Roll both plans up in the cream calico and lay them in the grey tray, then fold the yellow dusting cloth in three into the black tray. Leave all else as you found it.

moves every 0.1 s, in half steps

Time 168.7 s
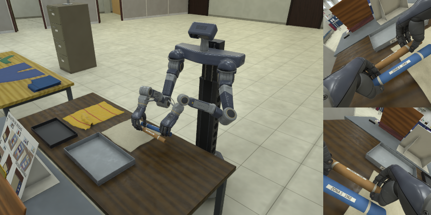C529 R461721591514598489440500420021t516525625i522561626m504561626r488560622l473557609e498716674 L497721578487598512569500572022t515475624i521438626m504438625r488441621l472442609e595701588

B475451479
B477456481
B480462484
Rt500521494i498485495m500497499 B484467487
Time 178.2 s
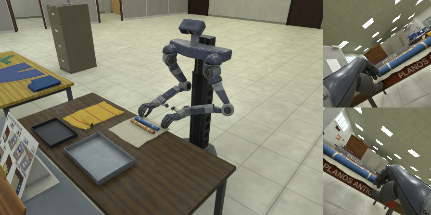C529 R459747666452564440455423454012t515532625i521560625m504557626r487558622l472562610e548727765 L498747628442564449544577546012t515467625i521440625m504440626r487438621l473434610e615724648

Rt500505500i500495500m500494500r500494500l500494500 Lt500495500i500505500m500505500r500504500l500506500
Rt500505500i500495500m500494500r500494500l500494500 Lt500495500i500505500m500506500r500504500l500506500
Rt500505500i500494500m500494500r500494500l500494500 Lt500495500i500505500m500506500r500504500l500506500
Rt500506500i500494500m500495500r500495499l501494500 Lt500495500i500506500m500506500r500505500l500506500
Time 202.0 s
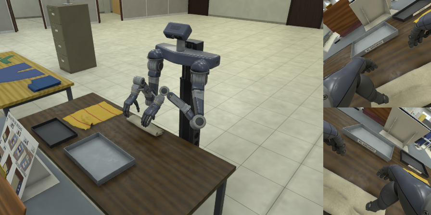C529 R444724640511599489430500428084t515497624i521597625m504596625r487597622l473595607e476735707 L472725612489599511569500572085t515503625i521404625m504403626r488403622l472403606e554719598

hold
R512514511500502500500 L509516508500502500500
R522532520 L520532516500504500500
R528550526500502500500 L526548522
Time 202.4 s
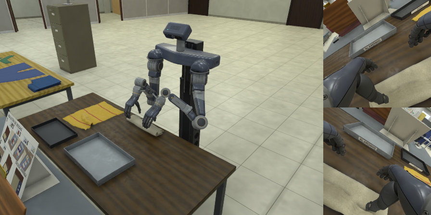C529 R447729642511599489430500429084t515497624i521597625m504596625r487597622l473595607e479736712 L475730614489599511570500571085t515503625i521404625m504403626r488403622l472403606e558722601

R526560524500504500500 L524558522500504500500e559528546
R516562515 L513560515e551520539
R506556505 L504556504e541514529
R500546500 L500546500e529508519
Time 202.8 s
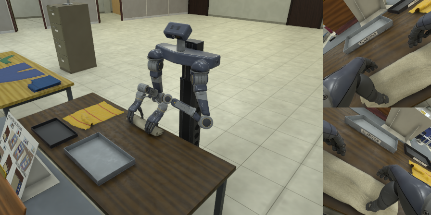C529 R450741645511599489429500430084t515497624i521597625m504596625r487597622l473595607e489736726 L477741617489599511571500570085t515503625i521404625m504403626r488403622l472403606e569727610

R499532501 L500532500
R500516503 L501516501
hold
L501502501500500500500
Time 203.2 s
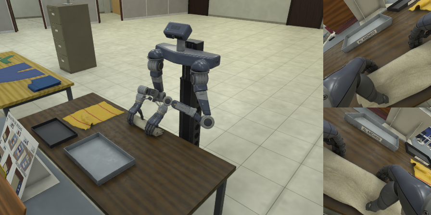C529 R449745645511599489428500430085t515498624i521597625m505597625r487597622l473595607e491735729 L477745616489599511571500570085t515503625i521404625m504403625r488403622l472403606e572727611

Rm499499500 Lt499499500
L501502501
hold
Rt500504500i500494500m500495500r500496500l500496502 Lt500497500i500504500m500505500r500503500l500501500
R500500500t500512500i500486500m500488500r500489500l500488502 L500502500t500489500i500512500m500512500r500511500l500507503
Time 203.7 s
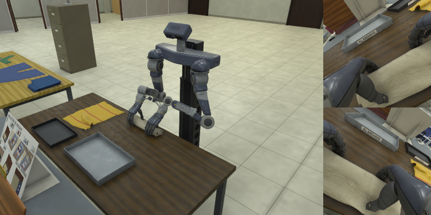C529 R449745645511599489429500430079t515500624i521593625m504594625r487594622l473593608e491735729 L477745616489599511571501570081t515501625i521406625m504404625r488405622l473404606e572727611

Rt500512500i500486500m500487500r500488500 Lt500489500i500512500l500508503
R500500500t500511500i500486500m500488500r500489500l500489500 L500502500t500489500i500511500m500512500r500511500l500515502
Rt499511500i500487501m500488501r500488500l499488500 Lt500490500i500512500m500512500r500511500l500514501
Rt499510500i500488500m500488500r500488500l500487500 Lt500490500i500512500m500512500r500512500l500511500
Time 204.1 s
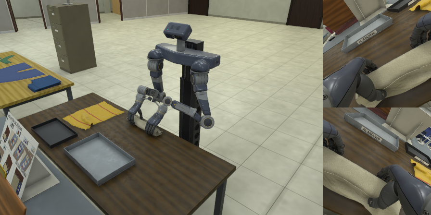C529 R449745644511599489428500430055t515509625i521578626m504579625r487579622l472576609e491735729 L477745616489599511571501570056t515490625i521420626m504419625r488420622l473421609e572727611

Rt500499500i500498500m500488500r500488500l500494500 Lt500490500i500512500m500512501r500512500l500511500
R501502501t500502500i500498500m500500499r500495500l500499500 Lt500501500i500499500m499512501r500511499l500504500
Rt500509499i500497499m500501499r500497499 Lt500497499i500502499m500500499r500505499
Rt501515499i500495499m500500499 Lt500490500i500504499m500500499l500501500
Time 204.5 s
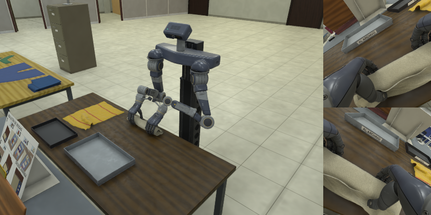C529 R449745645511599489429500430055t515506624i521575625m504575625r487574622l472574609e490735729 L477745616489599511572501570054t516494624i521424625m504425625r487426622l473426609e571727611

Rt501516499i500495499 Lt500485499i500508499m500500499r500503499
Rt501516499i500494499m500498500r501496500l500498500 Lt500485499r500502499
hold
Ri500493499m500497500r501498499 Lt500485499i500508499m500502500l500502500
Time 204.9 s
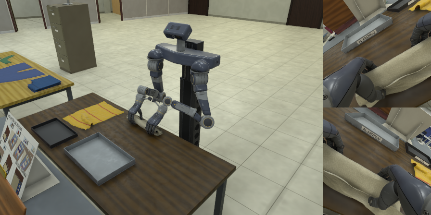C529 R449745645511599489429500430042t515515624i521571625m504574625r488572622l472574609e491735729 L477745616489599511572501570044t516486624i521428625m504425625r487427621l472427610e572727611

Rt500513499i500494499m500496500r500498499l500499500 Lt500487499i500507499m500504500l500504500
Rt500509499i500495500m500495500l500499500 Lt500490499i500507499m500505500l500505500
Rt500508499i499495500m500495500r500499500 Lt500492499i500506499m500506500l500505500
Lt500492499i500506499m500505500l500504500
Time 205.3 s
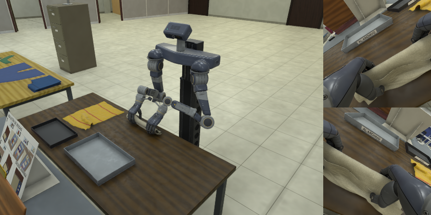C529 R449745645511599489429500430030t515523623i521567625m504568624r488571621l472573609e491735729 L477745616489599511571501570030t516477623i521434624m504431625r487428621l472433610e572727611

Rt500501500m500498500 Lt500493500i500505500m500504500l500503500
Rm500498500 Lt500493499i499506500m500504500l500503500
Lt500492499i499507499m500504500l500503500
Rt500502500i500497500 L501500501i500507499m500505500l500504500
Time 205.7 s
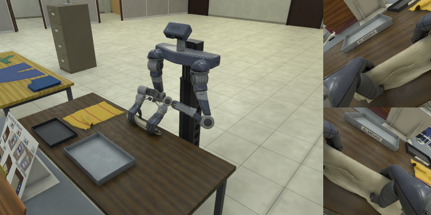C529 R449745645511599489428500430029t515522623i520566625m504567624r488571621l472573609e491735729 L477745616489599511571501570027t516476624i521435625m504434625r487428621l472436610e572727611

R501494501m500499500 L501496501t500491498i500508498
R501488501t500503500 L501490501m500504499l500503500
R500474500t500504500i500496499m500498500 L501474501t500490498i499508498m500505499
R499458499 L500458500t500493499i500506499m500503499
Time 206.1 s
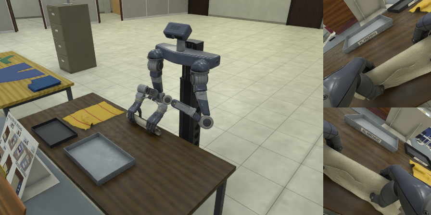C529 R449741644511599489428500430028t515522624i520565625m504566625r488571621l472573609e489736727 L477741616489599511571500570027t516477624i521436625m504435625r487428621l472440610e570727611

R493448493t500505499 L493448493t500496499i500505499
R485446486t500506499i500495499m500498500l500499500 L487446485l500501500
R484454485t500508499m500497500 L484452485
R487466488t500509498i500494499 L488466489t500495500e470480467
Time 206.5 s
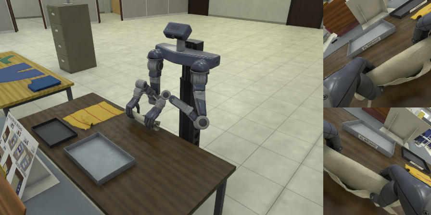C529 R446731641511599489428500430028t515523624i521565625m504565625r488571621l472572609e482736716 L474731613489599511571500570027t516478624i521436626m504435625r487428621l472441610e561724605

R494482495t501511498i500493499m500496499l500499500 L494482495t500492499i500506498m500503499
L500492500t500491499
Ri500492498
Rl500499500 Li499506499
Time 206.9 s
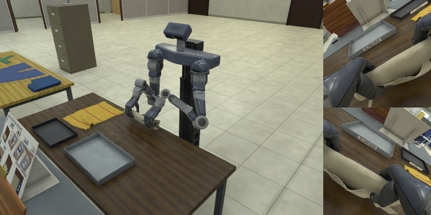C529 R446730641511599489428500430027t515523624i521564626m504565626r488571621l472571609e480736713 L473729613489599511571500570027t516478624i521437625m504436625r487428621l472441610e559722602

Rt500510499 Lt500492499
Rt500509499i500494499 Lt500493499i499505499
Rt500508499 Lt500494499m500503500
R501498501t500507499i500495499 Lt500495499i500504499l500501500
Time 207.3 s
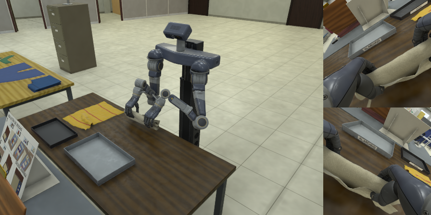C529 R446730641511599489428500430020t515527624i521561625m504562625r488571621l472571609e480736713 L473730613489599511571500570024t515477624i521438625m504437625r487428621l472441610e559722602

Ri500497499m500497500 Lr500499500
Rt500501500r500501500
Lt500497500
Rt499500500i500499500
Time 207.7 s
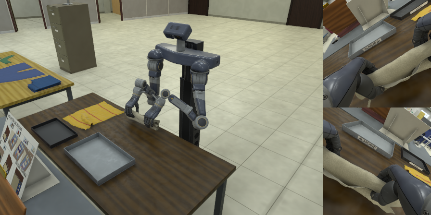C529 R446730641511599489428500430018t515528624i521560625m504561625r488572621l472571609e480736713 L473730613489599511571500570024t515477624i521439625m504437626r487427621l472441610e559722602

Ll500501500
Rr500501500 Li500502500
hold
hold
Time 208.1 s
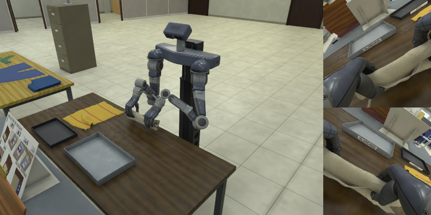C529 R446730641511599489428500430018t515527624i521560625m504561625r488573621l472571609e480736713 L473730613489599511571500570024t515477625i521439626m504437626r487427621l472442610e559722602

Lr500499500l500501500
Rt501500500 Lm500502500
Ri500499500r500501500
hold
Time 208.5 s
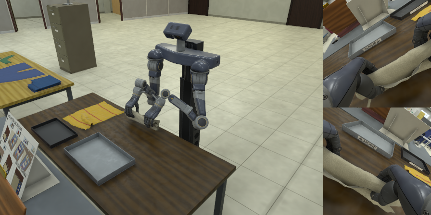C529 R446730641511599489428500430018t515527624i521560625m504561625r488573621l472571609e480736713 L473730613489599511571500570024t515477625i521439626m504438626r487426621l472443610e559722602

Lm500502499
Li500502500
Lr500499500
Rr500501500
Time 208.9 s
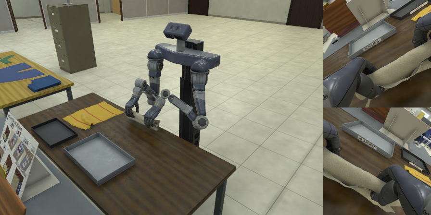C529 R446730641511599489428500430018t515527624i521560625m504560625r488574621l472571609e480736713 L473730613489599511571500570023t515477625i521440626m504438626r487426621l472443610e559722602

Ll500501500
Li500502499
hold
hold
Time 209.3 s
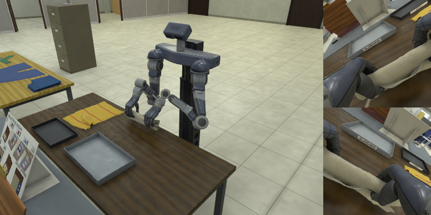C529 R446730641511599489428500430018t515527624i521560625m504560625r488574621l472571609e480736713 L473730613489599511571500570023t515477625i521440626m504438625r487425621l472444610e559722602

hold
hold
hold
R491494483499500501500 L492496482
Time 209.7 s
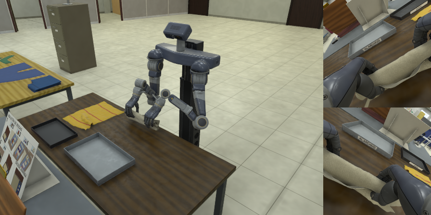C529 R445730641511599489428500430019t515527624i521560625m504560625r488574621l472571609e480736713 L473730612489599511571500570023t515477625i521440625m504438625r487425621l472444610e559722602

R482490464497500503500i499500500r500499501l500499500 L481492461499500501500t500496500i500501500r500501501l500498500
R471486440497500503500t500501500i500502500m500502500r500495501l500498500 L469486442497500503500t500495500i500498500m500499500r500506501l500494500
R463484428497500503500t500502500i500504500m500504500r500491500l500497500 L463482428496500504500t500494500i500496500m500498500r500509500l501493500e490472466
R460480422496500504500t500503500i500504500l500497500 L461480421496500504500m500498500r500508500l500493499e489468465
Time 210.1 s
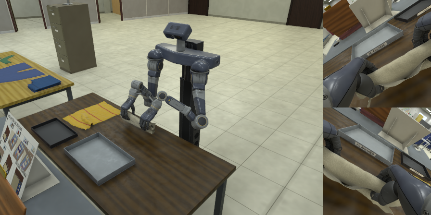C529 R438727627509599487429498430021t515528624i521563625m504563625r488568622l472568609e473734703 L466727598487599509571503570023t515474625i521437626m504436626r487432622l473438610e557718597

R460480422495500506500i500503500 L460480420496500504500t499495499i500497499m500499499l500494499e486470468
R459480421493500505500t499502500r500498500 L459480421495500506500t499495499r500502500l500496500e483470471
R459480421494500503500t499502500 L459480421495500506500e482470472
R457480423496500504500i500499500 L459480421495500506500t500496499e479470475
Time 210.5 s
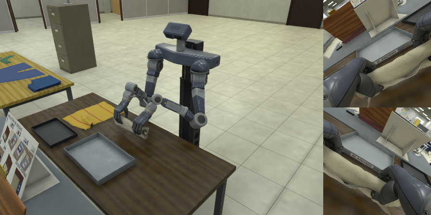C529 R429723609506599484429494430021t515529624i521565625m504565625r488565622l472567609e466728690 L456723580484599506572507569022t515472625i521434625m504435625r487435622l473433609e554711590

R457482423495500506500i500499500 L457482423495500506500i500501500e475470477
R452486426492502506500 L453488424495500506500t500496499e474472481
R446490429490502507500 L449492429493500507500t500494499i499500500r500504500l500504500e471474484
R442496433491500510500 L443496432491498510500t501491498i500502500e468476490
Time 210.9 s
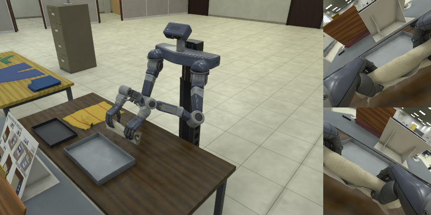C529 R417720592502598480429487431021t515529625i521565626m504565625r488565622l472567609e460721680 L445721564480598502571513569022t515471625i521434625m504434625r487435622l473435609e548705586

R438502435489500512500 L439500436489498512500t501487497i500504499m500503499e463478493
R435504438488500510500 L438504437488500510500t501488497e460480496
R434506439488502510500 L437506439489500512500t501490497r500504499l500501500e456478498
R434506439486502512500i500499500 L435506438489500512500t500491497i500503499
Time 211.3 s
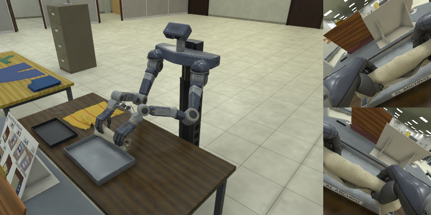C529 R403722577494596473430477432021t515529624i521565626m504565625r488565622l472567609e455714674 L431722549472596495570523568021t516470624i521434625m504435625r487436623l473437609e540700584

R437506439488500513500 L435506438488498513500t500493498i500502499
R435506440489500512500 L437506439488498513500m500502500
R437510442489500512500i500498499 L440510442488500510500t500491498i500503500
R451528455t501501500 L451526455t500489497i500504499m500503499
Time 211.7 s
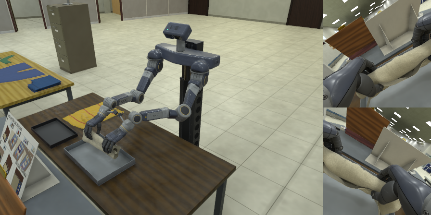C529 R389724564487593466433466434020t515529624i521564625m504565625r488565622l472567609e449704668 L417724535465593488568534565021t515470624i521434625m504435626r487436623l473437609e528694586

R468548473 L469546472499498501500i500504499
R491556495503500494500 L493556493504498496500t500491498i500503499
R510556512509500490500 L510556512509500490500t500492498m500502499
R521548522512502487500 L521548522512500487500i500502499
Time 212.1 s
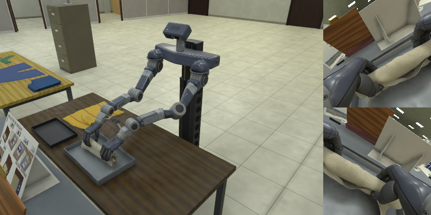C529 R388736563492595470431473432020t515529625i521564625m504565625r488565622l473567609e448699665 L415736534470595493569527567021t515471624i521435625m504435625r487436623l473437609e520692590

R522538523514502485500t500501499 L522536523512500487500i500501500
R518530519512500487500 L519528520512500490500
R515532516511500491500i501500500 L513524515510500493500t500491498i500502500
R512532514508500494500m500501501r500497500l500497500 L509520508505498494500
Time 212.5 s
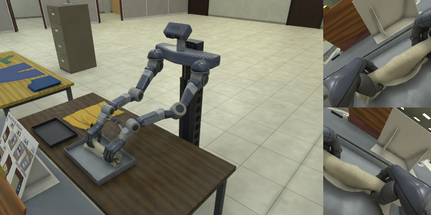C529 R391738565497597476430481432021t515529624i521564625m504567625r488566622l472567609e448699664 L419740538476597499571518568021t515470624i521434625m504434625r487436623l473437609e520693590

R507532510t500505499i500498500m500499500r500495500l500496500 L504518504t500491498i500504499
Rt500507498i499497499m500498500 Lr501504499
Rt500507499 L503516503503500497500
Lt500490497m501504499
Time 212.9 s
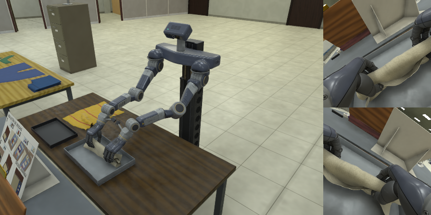C529 R391738565496597476430481431018t515532624i521562625m504566624r488564621l472564609e448699664 L419740538477597500571517569021t516470624i521434625m504434625r487436623l473437609e519692591

hold
Rl500498500
Lt500490498
Rr500499500 Lt500492498i499503499m500503499r500503499
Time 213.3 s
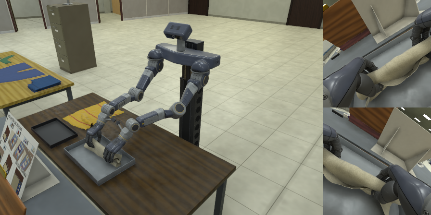C529 R391739565496597476430481431017t515532624i521562624m504565624r488564621l472564610e448699664 L419740538477597500571517569021t516470624i521434625m504434625r487436623l473437609e519692591

hold
R505530510i500499500 Lt500493499
R505518510t500496501i500507502m500506502r500507501l500506501 L503510503t499502501i500496501m500496501r500496500l499493501
R505508510t500479501i500521502m500519502r500520502l497520501 L503504503t499518501i500483501m500483501r501486501l497478501
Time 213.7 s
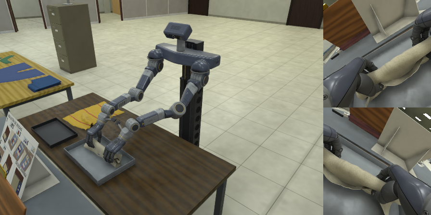C529 R391739566497597477430482431023t515530624i521567626m504570625r488568622l472568610e448699664 L419741538477597500571516569026t516471625i521430626m504431626r487432623l472432610e519692591

R505506507t500469500i500529500m500523501r500524501l499527498 Lt499529500i500475500m500474500r501473499l497473499
R503504506t500473499i500523499m500522499r500519500l501522496 Lt500526499i500479499m500478499l501480497
Rt500485499r500515498 Lr500486498l503489497
Rm500505500r500507499 Lr500494499l502494498
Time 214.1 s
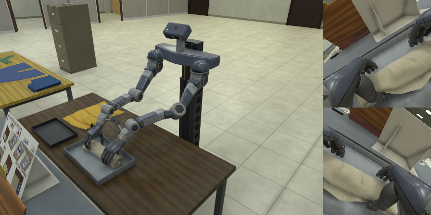C529 R391739566499598478429484431079t515500624i521594626m504595625r488594622l472594607e448699665 L419741538478597501571516569078t515499624i521406625m504406625r488407622l472407608e520693590

R502498504l500502499 Lt500502500
hold
hold
hold
Rl501499500 L502498504
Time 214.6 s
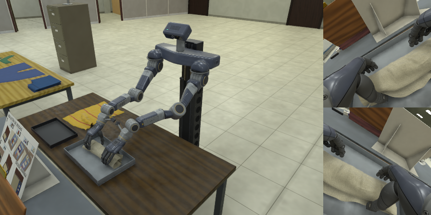C529 R391740566499598478429484431080t515499624i521594625m504595626r488595622l472595607e448699665 L419741538478597501571516569080t515501624i521406625m504405625r488405621l472406607e520693590

hold
Rl501499501
R501500501l500499501
Rl500499501
Rl499501500
